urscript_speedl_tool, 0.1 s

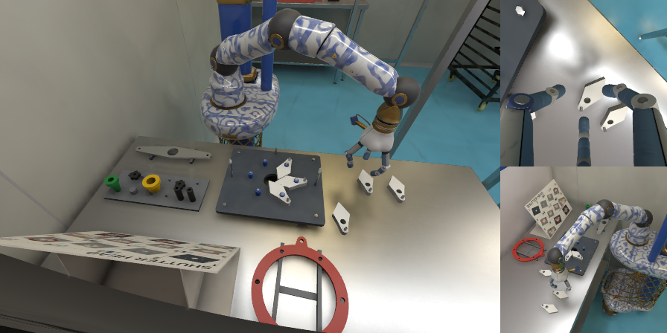R 358 536 505, 0 100 1, 100 0 -1, 64, tips 0 -40 146, 35 20 146, -34 20 146. Base. Camera 620, -1 73 68, 100 1 0

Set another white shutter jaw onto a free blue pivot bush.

speedl(in_tool([-0.011, 0.061, 0.079, -0.07, 0.02, -0.34]), a=5)
rq_move(141)
set_thumb([0.000, 0.000, 0.000])
set_index([0.000, 0.000, 0.000])
set_middle([0.000, 0.000, 0.000])
set_base([0.000, 0.000, 0.00])
